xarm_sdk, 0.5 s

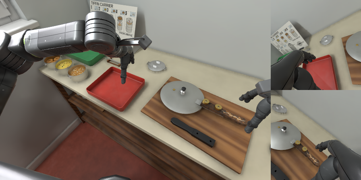R 410 -468 987, 2 15 -99, 98 -19 -1, 96, tips 15 -12 123, 24 105 124, 6 106 125, -10 40 67, -21 39 60. L 500 -64 1032, 0 0 -100, -100 0 0, 96, tips 15 12 123, 21 -106 124, 4 -106 125, -13 -107 122, -28 -104 102. Base. Camera 118 -206 1368, 64 20 -75, 23 -97 -7
right.set_servo_cartesian([409.9, -467.5, 987.4, -179.3, -8.5, 79.1])
right.set_gripper_position(850)
right.move_thumb(15.1, -12.3, 123.0)
right.move_index(24.0, 105.4, 124.4)
right.move_middle(6.1, 106.3, 125.3)
right.move_ring(-10.1, 40.0, 66.7)
right.move_little(-21.4, 38.7, 59.5)
left.set_servo_cartesian([499.8, -64.0, 1031.8, 180.0, 0.1, -90.0])
left.set_gripper_position(850)
left.move_thumb(15.1, 12.0, 123.1)
left.move_index(21.1, -105.7, 124.2)
left.move_middle(4.0, -106.2, 125.3)
left.move_ring(-12.5, -106.9, 121.6)
left.move_little(-28.1, -104.4, 102.2)
base.move(0.0, 0.0, 0.0)

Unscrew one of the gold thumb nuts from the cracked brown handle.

right.set_servo_cartesian([488.2, -449.0, 964.5, -178.9, -3.2, 75.7])
right.move_thumb(14.9, -12.0, 123.1)
right.move_index(24.0, 105.4, 124.3)
right.move_ring(-10.2, 40.0, 66.4)
right.move_little(-21.2, 38.7, 59.5)
left.set_servo_cartesian([500.1, -63.6, 1031.6, 179.9, 0.2, -89.9])
base.move(0.1, -0.1, 0.0)
